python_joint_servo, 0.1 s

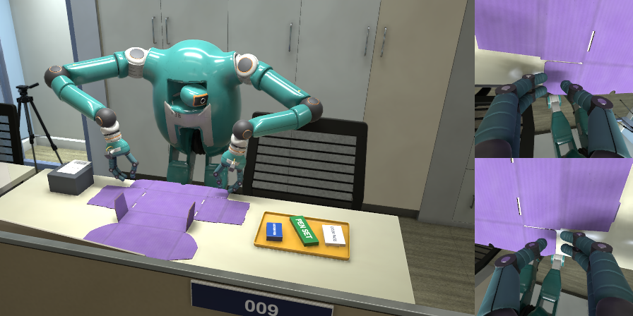R joints 77 70 -80 118 -98 57 -26, 399 -172 47, 1 26 -97, 2 -97 -26, 20, tips 0 -19 146, 12 18 146, -12 18 147. L joints 50 66 -47 116 -104 74 -34, 400 209 37, 1 -25 -97, 1 -97 25, 20, tips 0 19 146, 12 -18 147, -12 -18 147. Torso joints 452. Base. Camera 1747 442 762, -90 -13 -41, -15 99 2
right.servo_j([1.340, 1.228, -1.390, 2.067, -1.715, 1.003, -0.452])
right.gripper.move(0.020)
right.move_thumb(0.000, -0.019, 0.146)
right.move_index(0.012, 0.018, 0.146)
right.move_middle(-0.012, 0.018, 0.147)
left.servo_j([0.875, 1.160, -0.827, 2.030, -1.814, 1.295, -0.598])
left.gripper.move(0.020)
left.move_thumb(0.000, 0.019, 0.146)
left.move_index(0.012, -0.018, 0.147)
left.move_middle(-0.012, -0.018, 0.147)
torso.move(0.452)
base.move(0.000, 0.000, 0.000)

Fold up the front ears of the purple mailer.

right.servo_j([1.292, 1.204, -1.406, 2.114, -1.831, 0.975, -0.283])
right.move_thumb(0.000, -0.020, 0.146)
right.move_index(0.012, 0.018, 0.147)
right.move_middle(-0.012, 0.018, 0.146)
left.servo_j([0.869, 1.156, -0.840, 1.974, -1.796, 1.279, -0.725])
left.gripper.move(0.021)
left.move_index(0.012, -0.019, 0.147)
